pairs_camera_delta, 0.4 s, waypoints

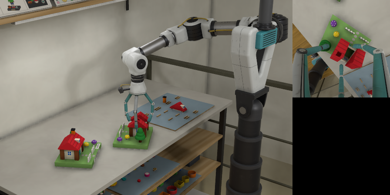R -38 114 2169, 1 93 36, 13 -36 92, 94, tips 0 -54 199, 46 27 199, -46 27 199. Base. Camera 1001, 0 -93 -37

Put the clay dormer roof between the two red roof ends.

position x=+37 y=-77 z=+32 rotation rx=+0.0 ry=+3.2 rz=+1.3 grip=+1 thumb thumb_x=+0 thumb_y=+0 thumb_z=+0 index index_x=+0 index_y=+0 index_z=+0 middle middle_x=+0 middle_y=-1 middle_z=+0 | base forward=+0 left=+0 turn_left=+0.0
